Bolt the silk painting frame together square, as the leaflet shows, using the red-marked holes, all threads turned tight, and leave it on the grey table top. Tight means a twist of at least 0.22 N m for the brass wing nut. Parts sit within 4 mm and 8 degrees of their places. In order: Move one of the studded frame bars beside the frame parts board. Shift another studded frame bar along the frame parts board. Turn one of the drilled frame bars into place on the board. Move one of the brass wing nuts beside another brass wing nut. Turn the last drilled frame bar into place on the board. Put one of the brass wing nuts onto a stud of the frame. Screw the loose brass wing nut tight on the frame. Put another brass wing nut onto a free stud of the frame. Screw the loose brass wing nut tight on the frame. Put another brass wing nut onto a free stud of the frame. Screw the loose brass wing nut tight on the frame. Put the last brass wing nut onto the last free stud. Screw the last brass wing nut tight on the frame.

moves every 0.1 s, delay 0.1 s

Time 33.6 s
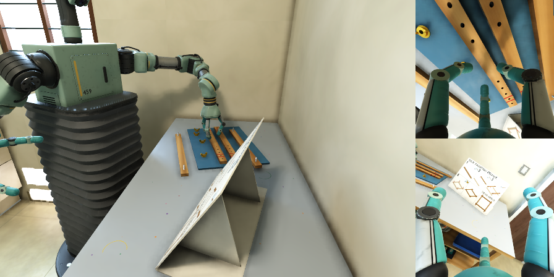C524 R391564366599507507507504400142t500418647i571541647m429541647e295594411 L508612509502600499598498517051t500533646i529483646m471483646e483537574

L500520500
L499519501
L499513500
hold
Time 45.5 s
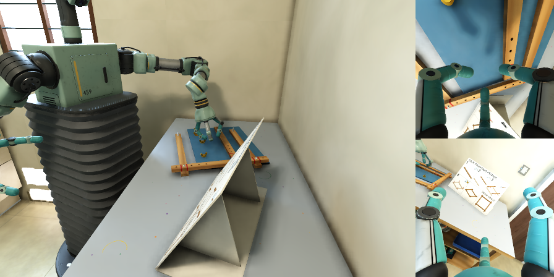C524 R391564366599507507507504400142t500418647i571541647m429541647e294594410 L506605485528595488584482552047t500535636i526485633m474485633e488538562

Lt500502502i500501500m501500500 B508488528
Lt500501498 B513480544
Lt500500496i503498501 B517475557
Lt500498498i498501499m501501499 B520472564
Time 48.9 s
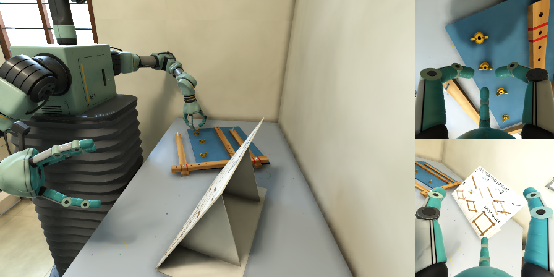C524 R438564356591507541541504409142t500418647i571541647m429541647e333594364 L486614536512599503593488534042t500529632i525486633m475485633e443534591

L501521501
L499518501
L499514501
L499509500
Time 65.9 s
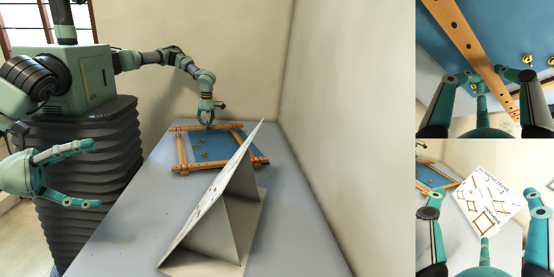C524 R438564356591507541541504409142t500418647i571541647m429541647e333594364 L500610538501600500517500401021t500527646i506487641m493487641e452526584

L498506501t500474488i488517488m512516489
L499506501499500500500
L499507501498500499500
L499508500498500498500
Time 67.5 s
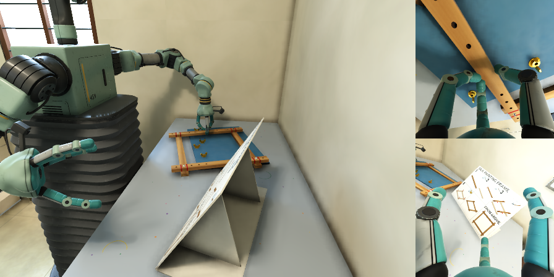C524 R439564356591507541541504409142t500418647i571541647m429541647e333594364 L500617539504600496517496402021t500527647i506487641m493487641e451529585

Lt500503500i503499500m497499500
Lt500503499i503499500m497499500
L499499500t500507499i513496502m487496502
Li519496504m481496504
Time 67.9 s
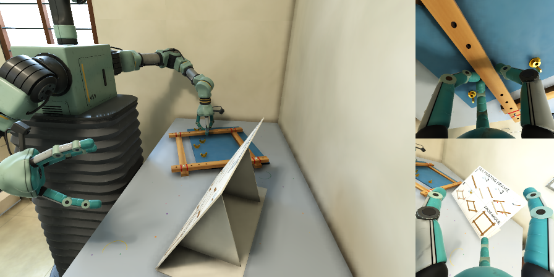C524 R439564356591507541541504409142t500418647i571541647m429541647e333594364 L500618539504600496517496402027t500531647i508486641m491486641e451529585

Lt500503500i517497504m483497504
Li512499503m489499503
Li506500502m494500502
L499492500501500501500t500499500
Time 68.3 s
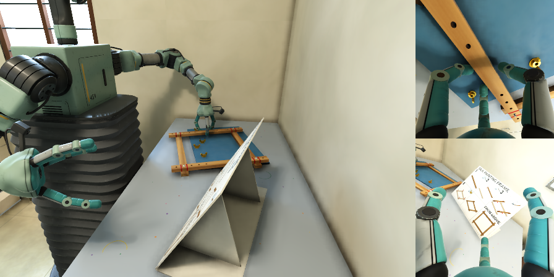C524 R439564356591507541541504409142t500418647i571541647m429541647e333594364 L500618539504600496517496402051t500536646i527482645m473482645e451529585

L500480500502500502500i502500501
L500469500502500502500
L499465500502500503500
L499470500502500502500m499500500
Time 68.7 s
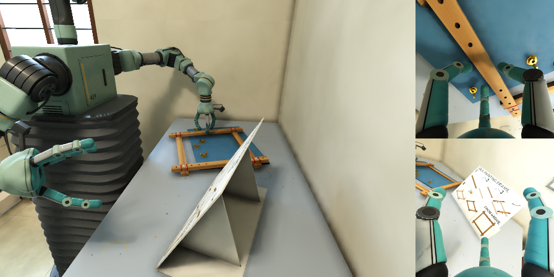C524 R439564356591507541541504409142t500418647i571541647m429541647e333594364 L500613539502600498517497402053t500535646i530482646m471483646e451527584

hold
L499491499
hold
hold
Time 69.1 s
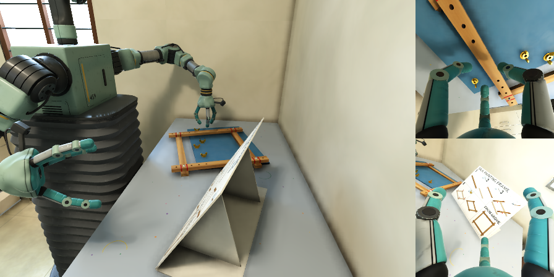C524 R438564356591507541541504409142t500418647i571541647m429541647e333594364 L500606539500600499517499402054t500535646i530482647m470483646e451523584

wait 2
Li501500500
Lt500507502i506497502m494496502
Lt500518504i519489504m481489504
Lt500537502i528484502m470482502
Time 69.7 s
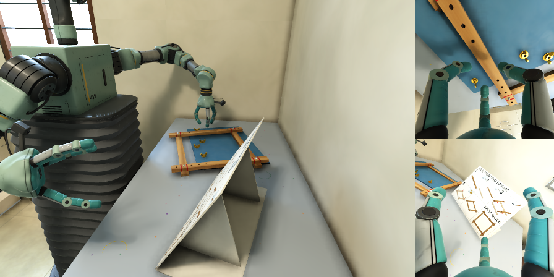C524 R439564356591507541541504409142t500418647i571541647m429541647e333594364 L500606539500600500517500401060t500538648i533481648m467481647e451523584

Lt500539499i534480498m469482499
Lt500529496i525485496m475486496
Lt500513497
Lt500505498
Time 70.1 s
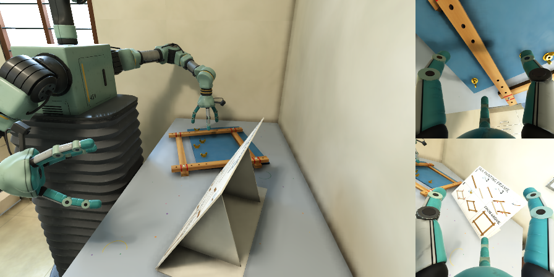C524 R439564356591507541541504409142t500418647i571541647m429541647e333594364 L500606539500600500517499401141t500580648i568461648m433461648e451523584

hold
Lt500501500i501500500
L498499499500498500500t500494500i497502500m504502500
L494499494499486497500t500486500i490506500m511506500
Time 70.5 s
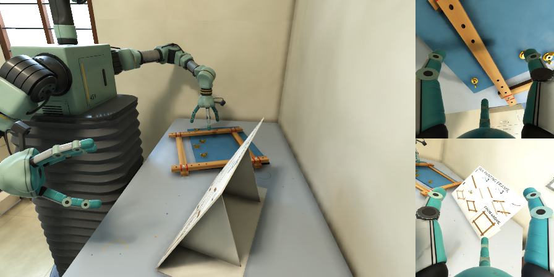C524 R439564356591507541541504409142t500418647i571541647m429541647e333594364 L500606539500600500517499402142t500583647i571459647m429459646e451523584

L488499487498472494500t500488500i490506500
L482499480497458491500t500491500i491506500m510506500
L479499476496449490500t500494500i491506500m510506500
L477499473494444489500t500495500i490506500m510506500
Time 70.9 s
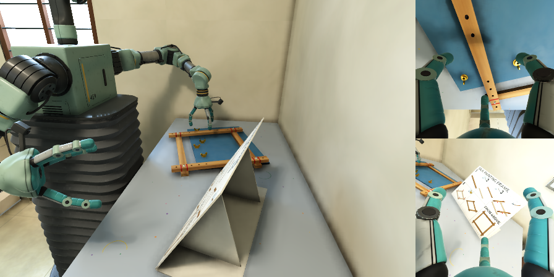C524 R439564356591507541541504409142t500418647i571541647m429541647e333594364 L496606534507600499548496412120t500568647i559466647m442466647e450525586

L477499472492441488500t500495500i490505500m510506500
L477499473489440488500t500494500i490505500m510506500
L477499477487438487500t500493500i490505500m510506500
L479500487485436487500t500492500i490506500m510506499
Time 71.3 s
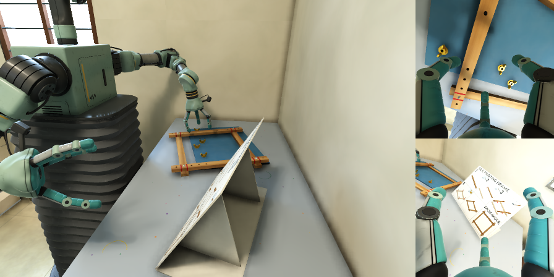C524 R439564356591507541541504409142t500418647i571541647m429541647e333594364 L489606525521598500590480461097t500561647i547472647m454474647e448529587

L484501504484433490500t500491500i490506497m510506495
L489501522484431494500t500491500i490506493m511506491
L494502538483430497500t500491499i490506488m512506487e470508520
L496503547483430498500t500491498i490506488m510505490e464504523
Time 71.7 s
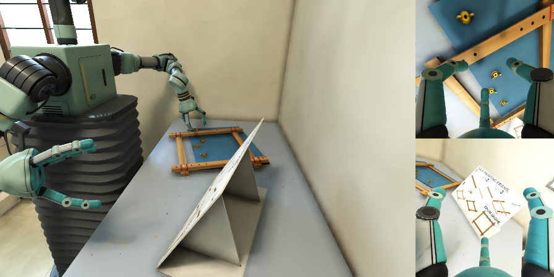C524 R439564356591507541541504409142t500418647i571541647m429541647e333594364 L485606527531595503588470537069t500550647i534480642m467481640e445536589

L498504552483431497500t500488492i497502494m503502494e462500522
L498503551484435496500t500488490i497502497m502501499
L498502544487444496500t500488488i498501499m501501500
L498501534490457497500t500490495m503502499
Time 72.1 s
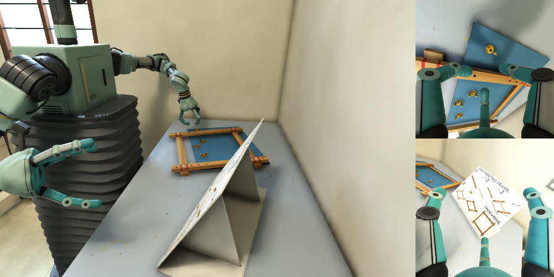C524 R439564356591507541541504409142t500418647i571541647m429541647e333594364 L484608544529595508535481592050t500536638i528484634m474485633e433537596

L499500520494473498500t500503503i500500499m501501500
Lt500502501i499501500
Lt500499497
Lt500495495
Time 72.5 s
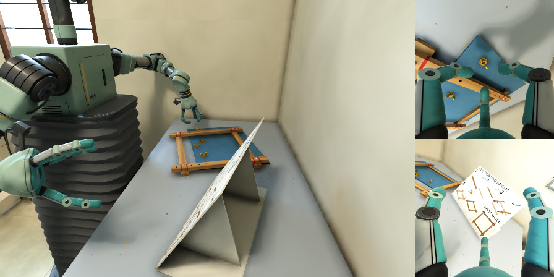C524 R439564356591507541541504409142t500418647i571541647m429541647e333594364 L484608551528595511505488599045t500533636i526485633m475486633e427536599

L499499500t500495497i493504497m507504497
Lt500502500i499500500m500499500
Lt500499500m499499500
Li503498501
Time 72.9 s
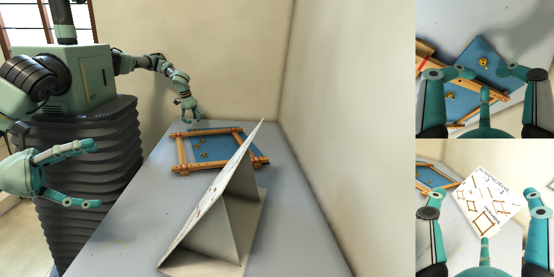C524 R439564356591507541541504409142t500418647i571541647m429541647e333594364 L484608551528595511504488599039t500530633i523487632m478487632e427536599

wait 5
L499498499
hold
hold
hold
L504510501496500511500
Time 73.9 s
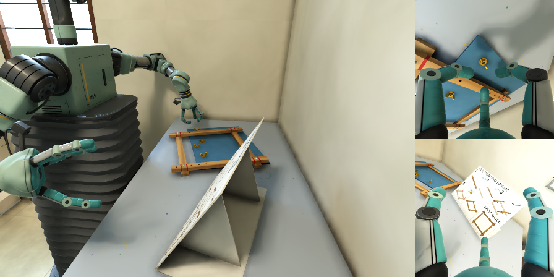C524 R439564356591507541541504409142t500418647i571541647m429541647e333594364 L484608550528595511505488599042t500529633i525485633m475486632e427536599

L508519503493500521500
L511525503491500524500
L510525501492500520500
L506523500494500513500
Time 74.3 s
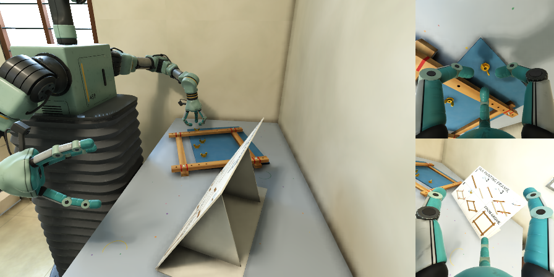C524 R439564356591507541541504409142t500418647i571541647m429541647e333594364 L486614551508600504506496600042t500529633i525485633m475485632e432538597

L501521500
L499518500
L498514500
L499509500
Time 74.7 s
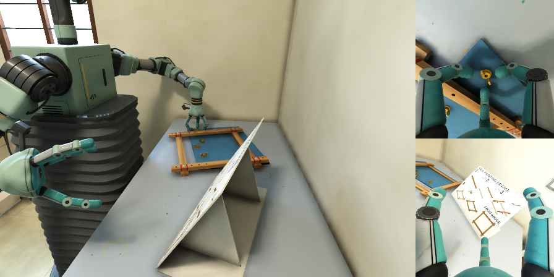C524 R439564356591507541541504409142t500418647i571541647m429541647e333594364 L487622551500600500507500600042t500529633i525485633m475485632e436541594

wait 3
Lt500501500
hold
hold
Lt500494500i496502500m504502500
hold
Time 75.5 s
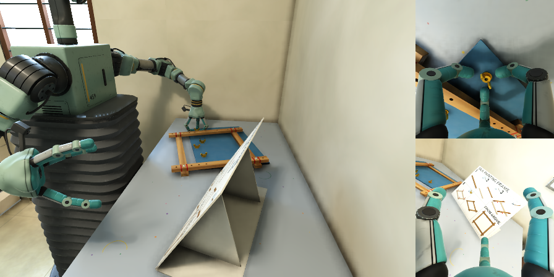C524 R439564356591507541541504409142t500418647i571541647m429541647e333594364 L487623551500600500507500600042t500529633i525486632m475486632e436542594

Li496502500m504502500
Lt500497500i496502500m504503500
Lt500498500i496502500m504503500
Lt500498500i496502500
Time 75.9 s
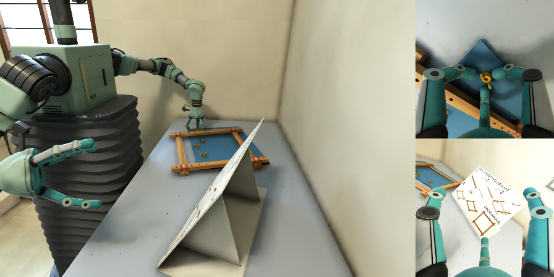C524 R439564356591507541541504409142t500418647i571541647m429541647e333594364 L487624551500600500507500600031t500523632i521488632m480488632e436542594

Lt500497500i496502500m504502500
Lt500497500i496503500m504502500
Lt500497500i496503500m504502500
Lt500496500i496503500m504502500
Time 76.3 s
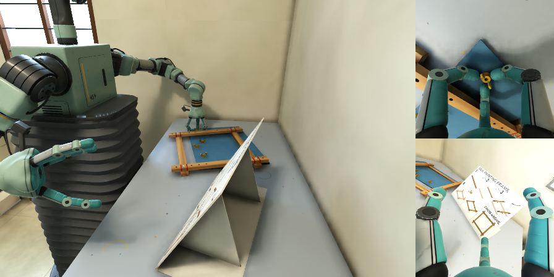C524 R439564356591507541541504409142t500418647i571541647m429541647e333594364 L487624551500600500507500600022t500520632i516490632m484491632e436542594

Lt500496500i496502500m504502500
Lt500496500i496502500m504502500
Lt500501500i500500501m504503500
Lt500499499i497502498m503502498
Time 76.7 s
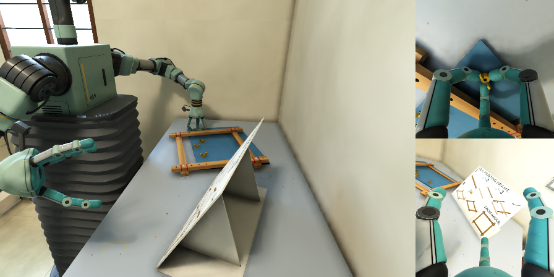C524 R439564356591507541541504409142t500418647i571541647m429541647e333594364 L487623551500600500506500600015t500517633i513492633m487492633e436542594

Lt500496497i494504495m506504495
Lt500493495i491505493m508504493
L499491501
L499477500t500493496
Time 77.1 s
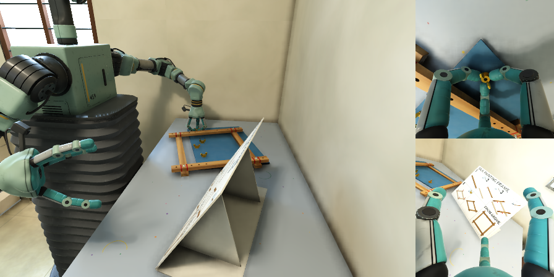C524 R439564356591507541541504409142t500418647i571541647m429541647e333594364 L487623551500600500507500600015t500517633i513493633m488493633e436542594

L505464499500496500500
L513460498500488500500
L529466495500474500500
L550479492500456500500e535500478
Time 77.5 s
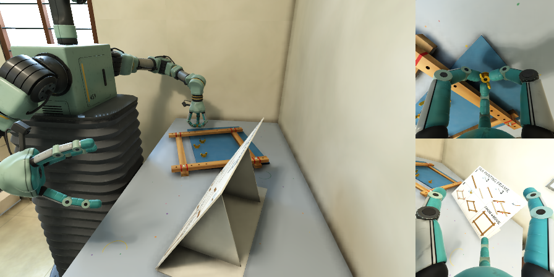C524 R438564356591507541541504409142t500418647i571541647m429541647e333594364 L489615551500600500502500600015t500517633i513493633m488493632e436539594

L566490489500442500500e548506466
L575496487500434500500e554509457
L577498487501432500500
L576498487501432500500
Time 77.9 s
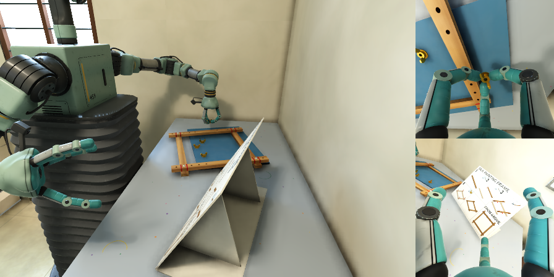C524 R439564356591507541541504409142t500418647i571541647m429541647e333594364 L511610547499600500439500579015t500517633i513493633m488493632e454541581

L569498488501437499500
L558498490501447499500
L540499493501462499500
L522498496500479499500
